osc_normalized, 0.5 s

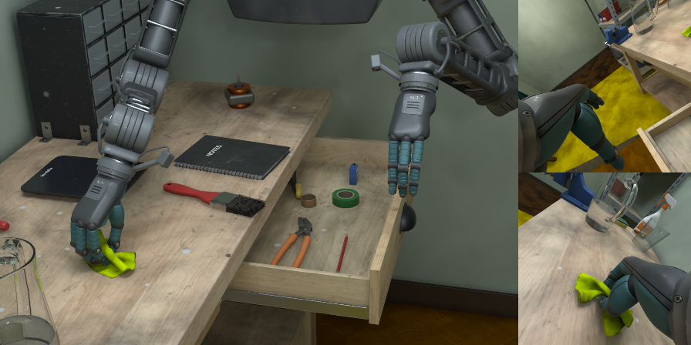R 656 -189 895, 0 1 -100, 94 -33 -1, 0, tips 16 41 121, 20 56 124, 4 56 122, -12 57 122. L 455 282 1007, 0 0 -100, -100 0 0, 96, tips 15 12 123, 21 -106 124, 4 -106 125, -13 -107 122. Camera 1731 454 1637, -85 -29 -44, -30 95 -4

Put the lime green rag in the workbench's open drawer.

[-0.002, 0.002, 0.163, 0.000, 0.000, 0.000, 1.00, 0.011, 0.067, -0.043, -0.003, -0.059, -0.027, 0.001, -0.035, -0.013, 0.000, -0.033, -0.002, 0.000, 0.000, 0.000, 0.000, 0.000, 0.000, -1.00, 0.000, 0.000, 0.000, 0.000, 0.000, 0.000, 0.000, 0.000, 0.000, 0.000, 0.000, 0.000]
